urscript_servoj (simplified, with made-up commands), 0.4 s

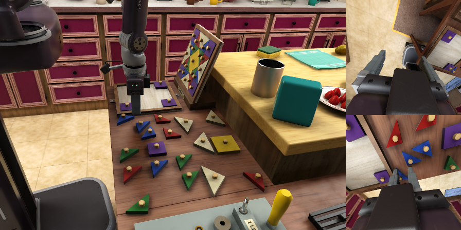R joints -8 40 37 109 -5 -6 30, 331 -150 65, 0 1 -100, -30 -96 -1, 26. L joints 14 31 25 95 1 29 -14, 450 283 196, 1 0 -100, 0 -100 0, 94. Torso joints 796. Base. Camera 132 -820 502, 37 74 -55, 91 -42 5
right: servoj([-0.1342, 0.6982, 0.6513, 1.8978, -0.0820, -0.1115, 0.5155])
right: rq_move(184)
left: servoj([0.2398, 0.5349, 0.4334, 1.6495, 0.0114, 0.5130, -0.2505])
left: rq_move(0)
set_torso([0.796])
set_base([0.000, 0.000, 0.0000])

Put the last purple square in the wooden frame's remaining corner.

right: servoj([0.1811, 0.6993, 0.6653, 1.8464, 0.0021, -0.0728, 0.1030])
left: servoj([0.2393, 0.5343, 0.4331, 1.6503, 0.0097, 0.5124, -0.2485])
set_base([0.000, 0.000, 0.0002])
